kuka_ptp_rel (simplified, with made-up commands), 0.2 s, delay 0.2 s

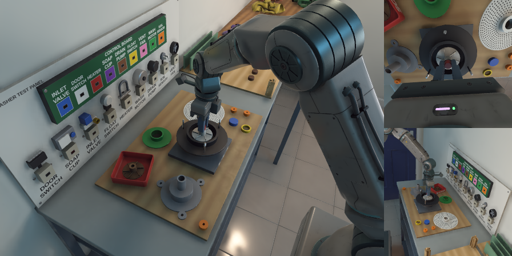R joints -2 35 -32 99 23 52 -45, 547 -187 962, 1 0 -100, 11 -99 0, 17. Torso joints 531. Base. Camera 275 358 1527, 36 -63 -69, -85 -53 4

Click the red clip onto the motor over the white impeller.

GRIP(32.9)
